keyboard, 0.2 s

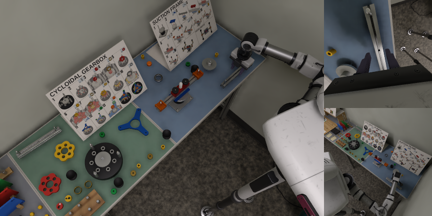R 413 1175 826, 0 100 0, 69 0 -72, 43. Base. Camera 1227, 1 89 45, 100 -1 0

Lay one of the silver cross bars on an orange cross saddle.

> f1
